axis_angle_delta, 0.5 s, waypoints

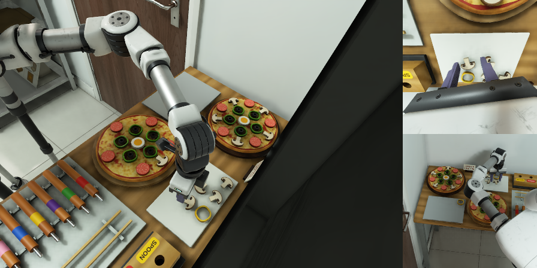R 735 -332 60, -2 1 -100, 53 85 0, 48. Base. Camera 669 -612 674, 17 59 -79, 98 -14 11

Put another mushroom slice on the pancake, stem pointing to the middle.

position: 0.9 -1.7 -1.4; rotation: -0.07 -0.21 0.98 2.6
base: 0.0 0.0 0.0
